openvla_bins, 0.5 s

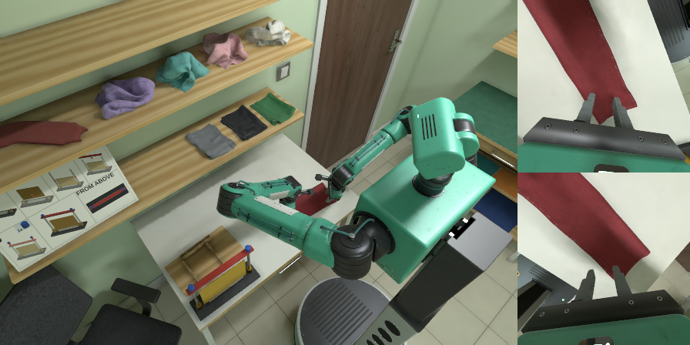R 332 114 1600, -13 49 86, 4 -86 50, 34. L 138 174 1556, 2 56 83, -5 83 -55, 34. Base. Camera 1405, -1 -63 -77

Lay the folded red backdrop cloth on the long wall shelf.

103 141 121 121 158 186 102 140 105 150 117 172 175 102 128 128 128
